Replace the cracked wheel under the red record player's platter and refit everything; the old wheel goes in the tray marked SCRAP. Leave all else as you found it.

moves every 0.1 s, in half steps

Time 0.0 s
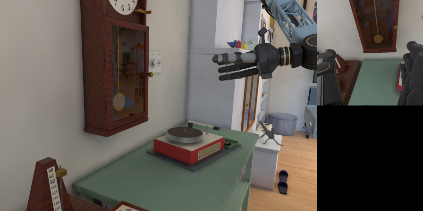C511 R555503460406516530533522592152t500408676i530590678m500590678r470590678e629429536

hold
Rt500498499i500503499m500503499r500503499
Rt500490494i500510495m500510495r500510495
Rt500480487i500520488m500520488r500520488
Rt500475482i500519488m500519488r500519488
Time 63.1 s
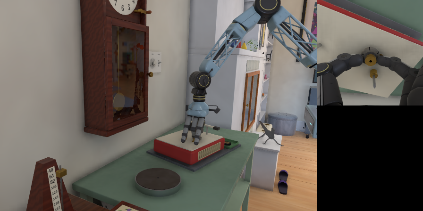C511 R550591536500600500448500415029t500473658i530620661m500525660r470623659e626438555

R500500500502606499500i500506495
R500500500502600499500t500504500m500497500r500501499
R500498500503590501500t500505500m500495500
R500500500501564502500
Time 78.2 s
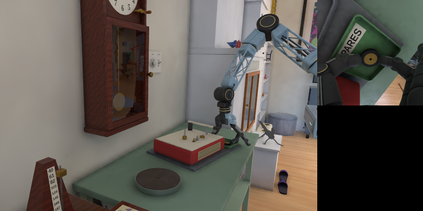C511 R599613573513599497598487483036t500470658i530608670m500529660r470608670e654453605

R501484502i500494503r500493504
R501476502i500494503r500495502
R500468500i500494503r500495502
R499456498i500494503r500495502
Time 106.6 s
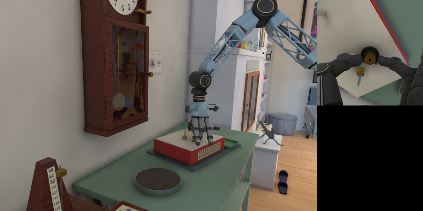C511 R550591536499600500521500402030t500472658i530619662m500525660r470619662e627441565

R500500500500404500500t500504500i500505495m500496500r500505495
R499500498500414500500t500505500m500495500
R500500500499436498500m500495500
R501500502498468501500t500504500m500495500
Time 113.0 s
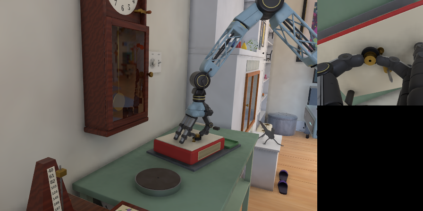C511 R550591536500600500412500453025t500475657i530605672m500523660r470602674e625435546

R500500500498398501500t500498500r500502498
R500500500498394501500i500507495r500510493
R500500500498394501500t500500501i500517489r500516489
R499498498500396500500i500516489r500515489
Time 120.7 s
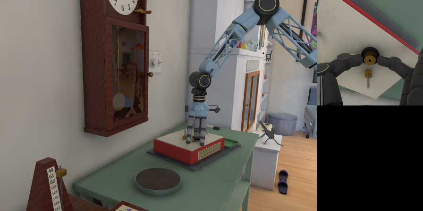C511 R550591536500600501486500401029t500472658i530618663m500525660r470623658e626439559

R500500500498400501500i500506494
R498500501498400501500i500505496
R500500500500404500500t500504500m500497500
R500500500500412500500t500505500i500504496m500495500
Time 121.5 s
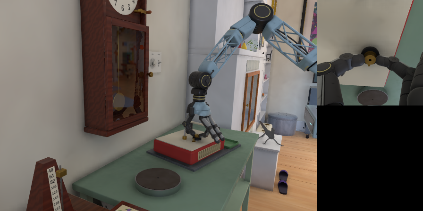C511 R550591536499600500576500436021t500477658i530620661m500521660r470624657e628446574

R500502500500518500500t500504497i500497503m500491495r500493506
R500500500500548500500i500494505r500492506
R501500502500576500500t500505498i500493505m500490496r500492506
R500500500500592500500i500493505r500492506
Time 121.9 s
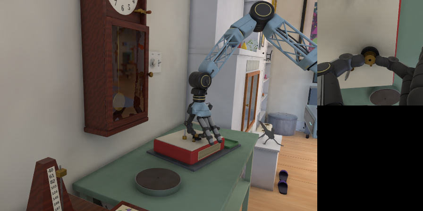C511 R550591536499600500554500416020t500477657i530615666m500520659r470616664e627444570

R501498502500600500500i500494504r500492505
R501500502499602498500i500494504r500492505
R503500501501602497500i500494504r500492505
R503500501502604499500i500495503r500492505
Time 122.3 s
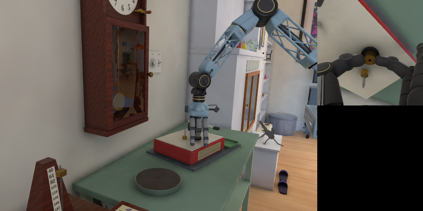C511 R550591536500600500485500401020t500477657i530607671m500520659r470606670e626440560

R503500501502606499500r500492505
R503500501502606499500i500498501r500491504
R502500499502604499500i500497501
R502500499503596501500
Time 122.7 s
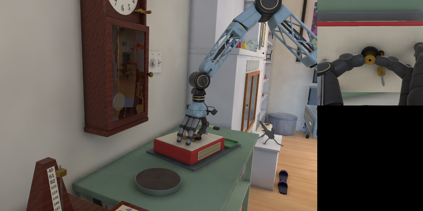C511 R550591536500600500421500439020t500477657i530603673m500520659r470596675e625436549

R502500499501582502500t500504498i500498501m500493497r500499501
R502500499500552500500t500502499i500501500m500497499r500501500
Rt500499500i500502499m500500501
Rm500501500
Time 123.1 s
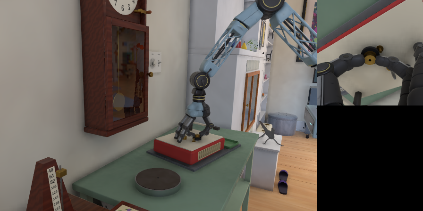C511 R550591536500600500403500475021t500476657i530602673m500521660r470596676e624435543

R502500499500496500500t500499500
R502500499500470500500t500499500
R500500500500440500500t500497500m500502500
R500500500500414500500t500497500m500502499
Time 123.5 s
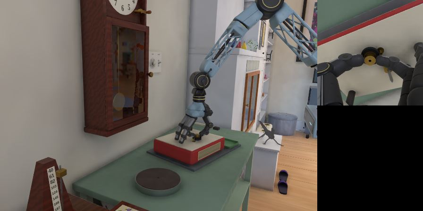C511 R550591536500600500411500455024t500475657i530603673m500522660r470596676e624435546

R500500500498402501500t500498500
R499500498498394501500i500510494m500502500r500513493
R500500500498394501500i500515490r500519489
R500498500500396500500i500515490r500520488
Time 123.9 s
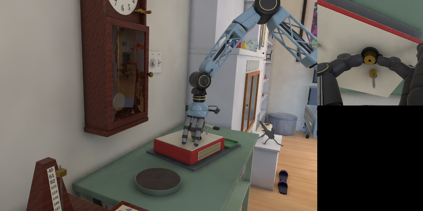C511 R550591536500600500464500407028t500473657i530611668m500524659r470606671e626438556

R500500500500398500500t500500501i500512491r500515489
R500500500498398501500i500508493r500511492
R500500500498398501500r500507494e505522549
R500500500498402501500t500503500i500503497m500498500r500505496
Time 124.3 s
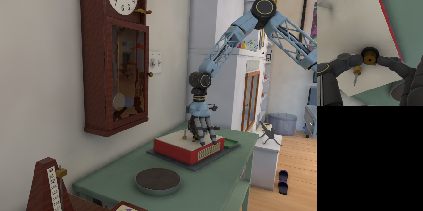C511 R550591536500600500536500407028t500473658i530621660m500525660r470622659e627443567

R499500498500410500500t500505500m500496501
R500500500500430500500t500505500
R498500501500464500500t500504500m500495500
R500500500t500499499m500499499
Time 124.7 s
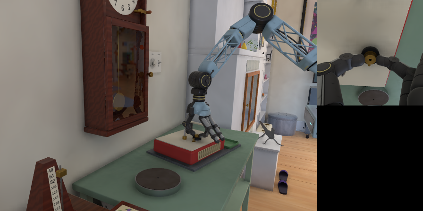C511 R550591536500600500576500435021t500477658i530621660m500521661r470625657e628446574

R500500500500500500500t500501498i500502498m500495497r500498502
Rt500503498i500498501m500492496r500494505
Rt500504498i500494505r500491508
R500500500500512500500t500501500i500493505m500497499r500492507
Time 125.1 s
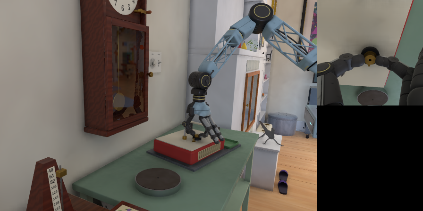C511 R550591536500600500576500435020t500477657i530616665m500520660r470620661e628446574

R500498500500540500500r500492506
R500498500500570500500
R500500500500590500500t500501499i500495503m500496498r500496503
R501500502502598499500t500502499i500492505m500495498r500499500
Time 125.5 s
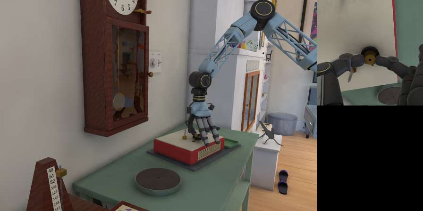C511 R550591536499600500542500409020t500477657i530611668m500520660r470608670e627443568

R501500502502602499500t500503498i500492505m500494497
R500500500500602500500t500504498i500492504m500493497r500500499
R501500502500604500500i500494503m500493497
R503500501500606500500t500506498i500495503m500492497r500504497
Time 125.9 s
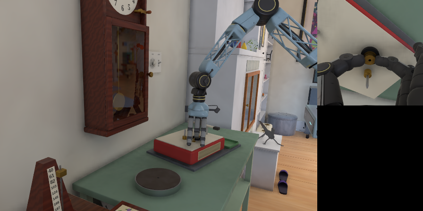C511 R550591536499600500470500405019t500477657i530601673m500519659r470603673e626438557

R502500499502606499500i500494503m500491497r500505497
R503500501502606499500i500496502
R502500499502598499500
R502500499500586500500t500504499i500499500m500492497
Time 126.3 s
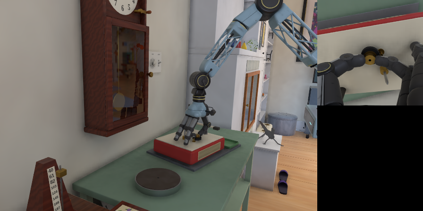C511 R550591536500600500413500451018t500478657i530596676m500519660r470607671e624435546

R502500499500558500500t500502499m500496498r500499501
R502500499500526500500t500500499i500501500m500499500r500498502
Rt500499500m500501500
hold
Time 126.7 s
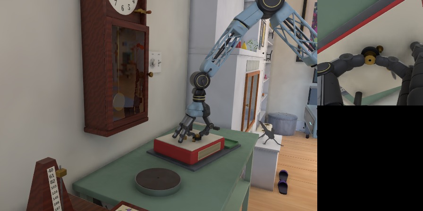C511 R550591536500600500403500476020t500477657i530597676m500520660r470606672e624435543

R500500500500476500500t500499500m500501500
R500500500500446500500t500498500m500502500
R500500500500418500500t500496500m500503500
R500500500500402500500t500496500
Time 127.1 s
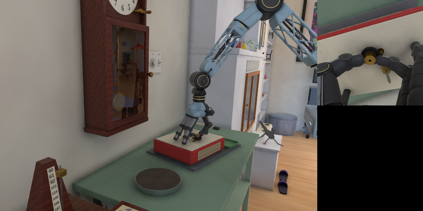C511 R550591536500600500417500445024t500475657i530597676m500522660r470604673e625436547

R500500500498394501500
R500500500498394501500t500499500i500510494m500501500r500508495
R500500500498394501500i500515491m500501500r500507495e507518548
R499500498500396500500t500500501i500516490r500513490
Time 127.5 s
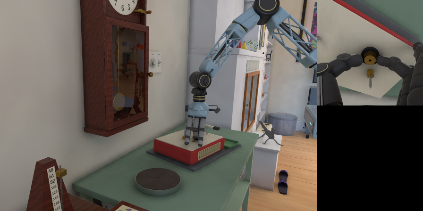C511 R550591536499600500478500402028t500473657i530604672m500524660r470608671e626439558

R500500500500398500500i500516489r500510493
R500498500500400500500i500514490r500510493
R500500500498402501500t500503500i500511491m500498500r500513489
R500500500498410501500t500505500m500495500
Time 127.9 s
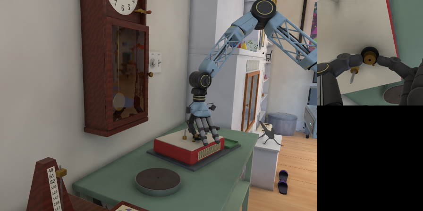C511 R550591536500600500548500412028t500473658i530623659m500524660r470618663e627443568

R500500500500424500500t500505500i500502498
R500500500500456500500t500504500m500495500
R499500498500484500500t500499500m500499499
Rt500500499i500501499m500495498r500498502
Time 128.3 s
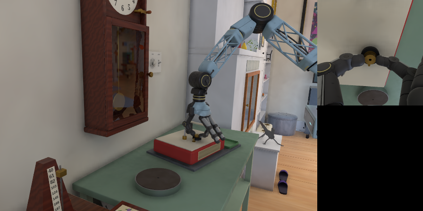C511 R550591536500600500576500435021t500477658i530622659m500521661r470624657e628446574

R500500500500508500500t500502498i500497502m500492496r500494505
R500502500499536498500t500504497i500493506m500490495r500493506
R501500502500566500500i500492506r500492506
R499500503500588500500t500505498i500494504m500490496r500492506
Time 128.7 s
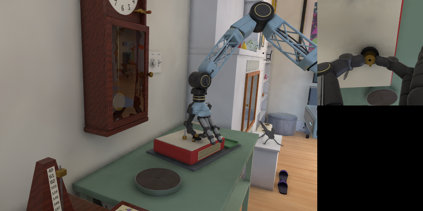C511 R550591536500600500559500419019t500477657i530614666m500520659r470617663e627444570

R501498502500598500500i500495503r500492506
R501500502502602499500i500493504r500492505
R501500502502602499500i500492505r500492505
R501500502502602499500i500492505r500492505
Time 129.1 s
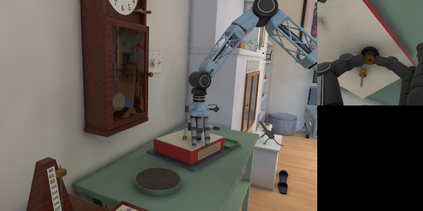C511 R550591536500600500492500400019t500477657i530606671m500519660r470608669e626440560

R503500501500604500500i500493504r500492505
R503500501500606500500r500492504
R503500501500608500500
R502500499502602499500i500498501r500495502
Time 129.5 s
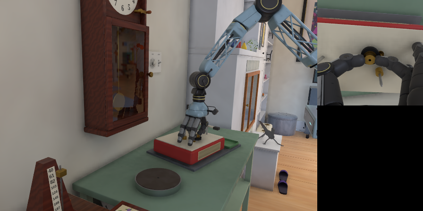C511 R550591536500600500425500434019t500477657i530600674m500519660r470598675e625436549

R502500499502590499500
R502500499500564500500t500502499m500495498r500499501
R502500499500530500500t500500499i500501500m500499500r500502499
Rt500499500m500501500r500502499
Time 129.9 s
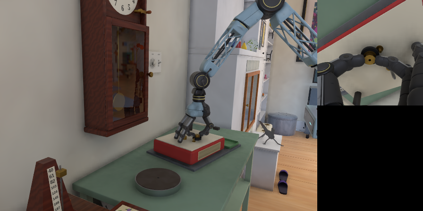C511 R550591536500600500403500475020t500477657i530599675m500520660r470597675e624435543

hold
Rt500499500m500501500
Rt500498500
R500500500500500500500t500496500m500503499
Rt500496500m500503499
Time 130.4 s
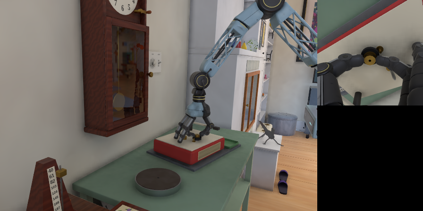C511 R550591536500600500403500474024t500475657i530600675m500522660r470598675e624435543

R500500500500478500500t500498500i500501499r500502499
R500500500500446500500i500510493m500502500r500514492
R501500502500418500500t500500501i500517489r500519489
R500500500498402501500i500519487r500519488
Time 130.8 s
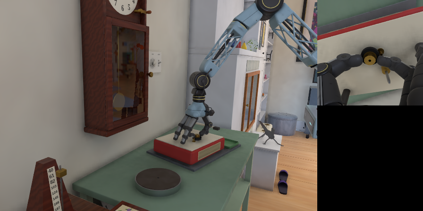C511 R550591536500600501417500444029t500472657i530608669m500525660r470610668e625436547

R500500500498396501500i500514490r500513490
R500500500498394501500i500507494r500507494
R500500500498396501500i500505496r500505496
R500500500498396501500i500504497
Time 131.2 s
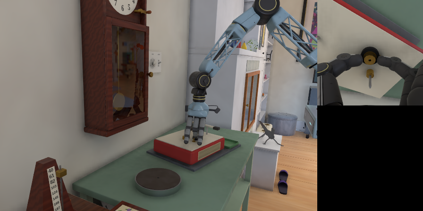C511 R550591536499600500478500403029t500472658i530622659m500525660r470621660e626439558

R500500500500398500500
R500500500500398500500r500502498
R499500498500402500500t500502500m500499500
R500500500498410501500t500506500m500495500
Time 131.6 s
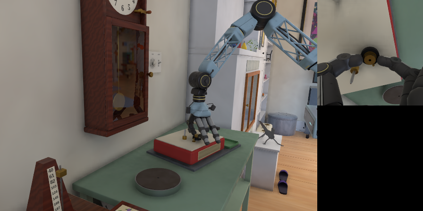C511 R550591536500600500549500413029t500473658i530624657m500525660r470624657e627444569

R500500500498424501500t500509500m500492500
R500500500500456500500t500500499m500499500
R500500500t500502498i500497503m500495497r500497503
Rt500506496i500493506m500487493r500493506
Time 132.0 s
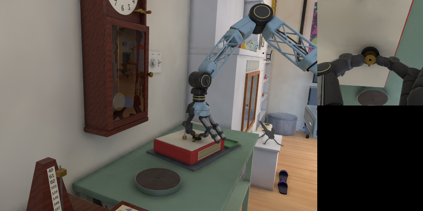C511 R550591536500600500576500435022t500476657i530624657m500522660r470624657e628447574

Rt500511494m500481490r500493506
Ri500492506m500483491r500492506
Rt500512495i500492506m500481491r500492506
R501498502500502500500i500492506r500492506
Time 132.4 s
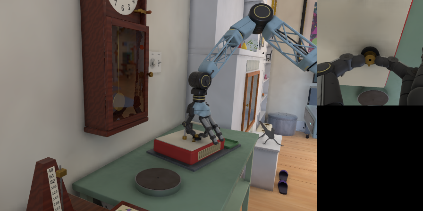C511 R550591536500600500576500435018t500478656i530615665m500519659r470615665e628447574

R500498500500512500500i500492505r500492505
R500500500500524500500i500492505m500481490r500492505
R500500500500534500500i500492505r500492505
R501500502500538500500i500492505r500492505
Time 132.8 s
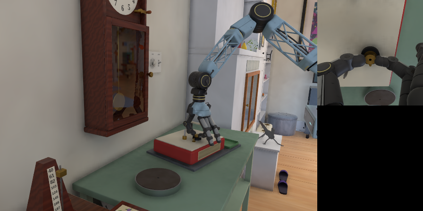C511 R550591536500600500565500424018t500478657i530605671m500519659r470605671e627445572

R501500502500540500500
R503500501500540500500
R502500499500540500500
R502500499499542498500
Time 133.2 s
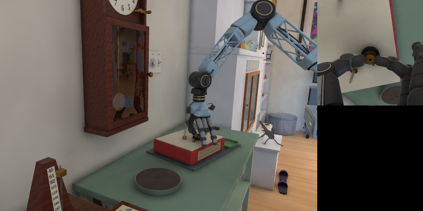C511 R550591536499600500541501409017t500478657i530600675m500519659r470600675e627443568

R502500499499542498500
R502500499500540500500
R502500499500540500500
R502500499500540500500
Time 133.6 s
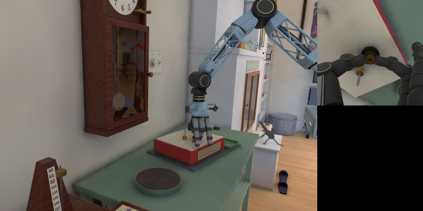C511 R550591536500600500512500401017t500478657i530600675m500519659r470600675e627441564

R502500499500540500500
R502500499500540500500
R502500499500542500500e498496492
R502500499500542500500
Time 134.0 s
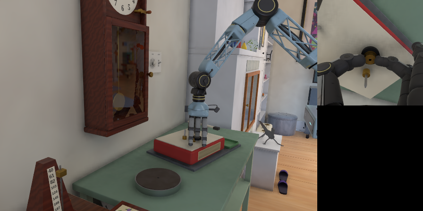C511 R550591536500600500483500401017t500478657i530600675m500519659r470600675e626440561

R502500499500540500500
R502500499500540500500
R502500499500540500500
R501500497502540499500
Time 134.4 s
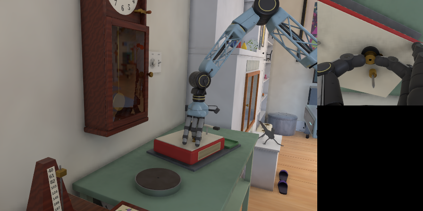C511 R550591536500600500455500411017t500478657i530600675m500519659r470600675e626438557

R501500497502540499500
R501500497500542500500
R502500499500542500500
R501500497500540500500
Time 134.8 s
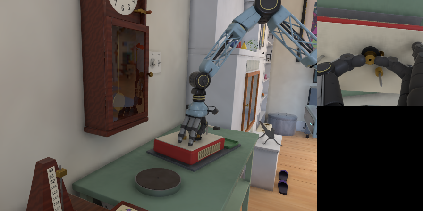C511 R550591536500600500431500428017t500478657i530600675m500519659r470600675e625437553

R501500497500534500500
R501500497500528500500
R501502497500516500500
hold
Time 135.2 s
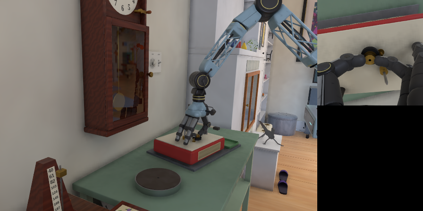C511 R550591536500600500418500443017t500478657i530600675m500519659r470600675e625436550

hold
R500500500500510500500
R500500500500522500500
R502502499501532502500
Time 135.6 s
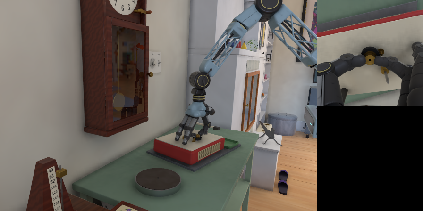C511 R550591536500600500414500449017t500479657i530600675m500519659r470600675e625436549

R502502499501538502500t500508497i500499500m500486493r500499500
R500502500500536500500t500506498m500489495
R500502500500530500500t500505498m500491496e494496471
R500502500500518500500t500502500i500501500m500497499r500501500
